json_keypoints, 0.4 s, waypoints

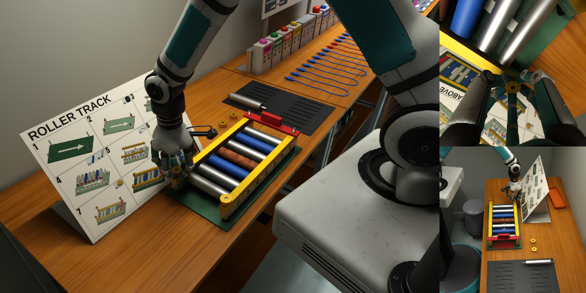R 514 184 80, 0 0 -100, 9 100 0, 22, tips 0 -19 147, 19 -6 146, 12 16 147, -12 15 146, -19 -5 146. Base. Camera -41 501 662, 60 -50 -63, -65 -76 -1
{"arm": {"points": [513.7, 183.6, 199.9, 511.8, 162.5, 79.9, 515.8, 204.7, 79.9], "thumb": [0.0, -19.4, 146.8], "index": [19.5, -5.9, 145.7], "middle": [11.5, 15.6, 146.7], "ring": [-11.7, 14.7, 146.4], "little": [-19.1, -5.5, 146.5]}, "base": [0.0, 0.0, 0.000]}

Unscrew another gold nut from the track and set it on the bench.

{"arm": {"points": [512.5, 184.0, 200.4, 522.3, 174.1, 80.4, 503.0, 193.7, 80.4], "thumb": [0.0, -8.2, 141.0], "index": [5.6, -4.5, 138.7], "middle": [1.6, 1.9, 137.8], "ring": [0.3, 3.7, 137.4], "little": [-3.1, -2.5, 138.5]}}
